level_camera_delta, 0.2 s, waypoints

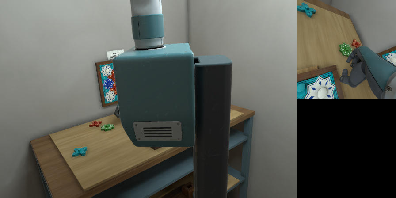R -177 513 1169, -2 100 -1, -99 -2 12, 12, tips 18 28 106, 17 66 108, 6 43 74, -10 40 66, -21 39 59. Base. Camera 580, -3 33 94, 100 8 0

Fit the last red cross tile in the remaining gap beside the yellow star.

R454500516501511499501t500500500i500500500m500500500r500500500l500500500 B500500500
